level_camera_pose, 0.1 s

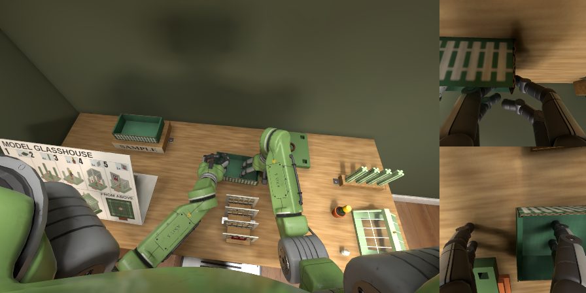R 165 767 314, 0 100 0, -99 -1 17, 126, tips 18 -73 147, 18 74 147, -18 74 147, -18 -75 147. L -17 733 366, 13 58 81, -99 0 16, 7, tips 18 6 146, 18 -17 147, -18 -29 147, -18 -10 130. Base. Head 8 60. Camera 1560, 0 87 50, 100 0 0
R541692329500600500401499517126t500500500i500500500m500500500r500500500 L496683341513558581401500516007t500500500i500500500m500500500r500500500 B500500500 E500500

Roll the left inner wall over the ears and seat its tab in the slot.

R542694328503600500402504517116t501500500i500493502m500497501r500501500 L496683342513558581401500516000t500491495i500509498m500499500 E500499
